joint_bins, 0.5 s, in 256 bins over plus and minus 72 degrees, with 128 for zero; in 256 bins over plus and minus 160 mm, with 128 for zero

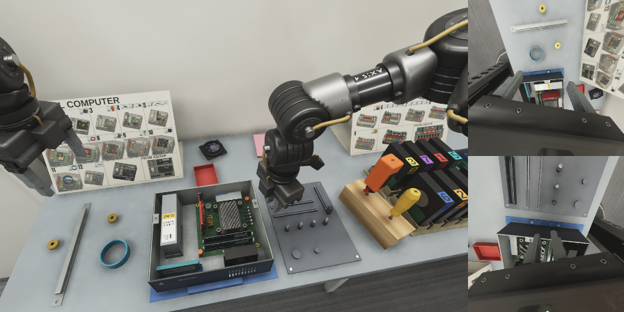R joints 103 17 -112 118 -68 2 73, 437 -121 137, 1 0 -100, -89 -45 -1, 20. L joints 135 44 -122 125 -73 26 -117, 429 311 306, 0 0 -100, 97 -23 0, 87. Torso joints 779. Base. Head -3 47. Camera 129 -4 648, 68 -4 -73, -5 -100 0

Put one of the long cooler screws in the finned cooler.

114 139 120 128 132 111 170 47 127 128 128 128 128 127 128 202 131 128 128 128 128 128
